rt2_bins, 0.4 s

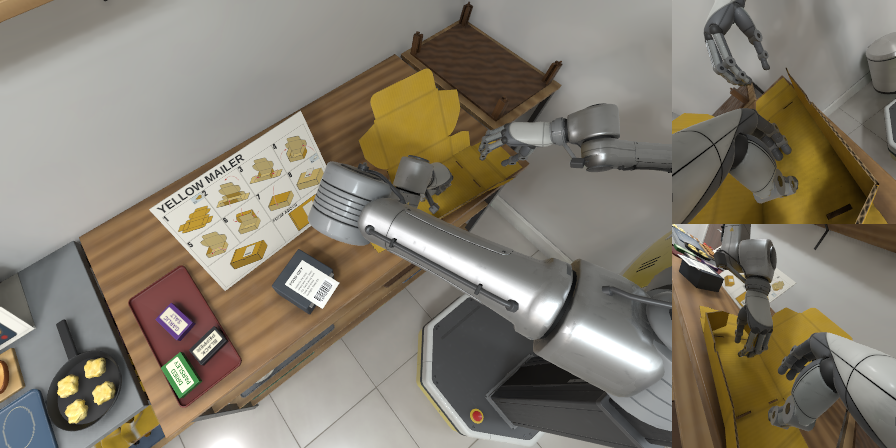R 477 -162 119, 22 17 -96, 78 56 28, 49, tips 13 18 134, 25 83 136, 6 83 136, -11 84 132. L 528 7 36, 10 0 -100, 3 100 1, 32, tips 15 -26 134, 25 -75 135, 6 -75 135, -11 -76 131. Base. Camera 258 496 916, 37 -22 -90, -59 -80 -5

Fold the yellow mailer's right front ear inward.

0 102 125 123 136 116 75 135 128 128 128 128 128 128 128 128 128 128 128 128 127 128 109 127 128 127 176 128 128 128 128 128 128 128 128 128 128 128 128 128 128 128
